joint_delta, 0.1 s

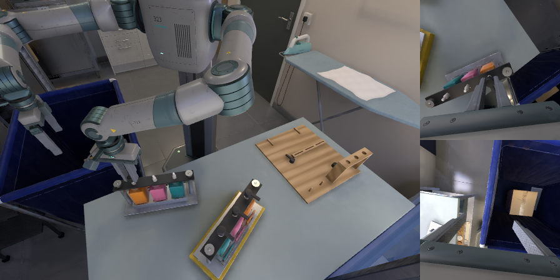R joints 85 57 -93 109 -95 84 -83, 565 -341 229, 0 0 -100, -70 -71 0, 128. L joints 91 14 -108 90 91 -73 88, 610 10 196, 0 0 -100, 22 -98 0, 22. Torso joints 861. Base. Camera 865 381 789, -64 -20 -74, -30 95 1

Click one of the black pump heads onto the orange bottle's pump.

R500500500499500500499500 L497499500502498503502490 B500500500
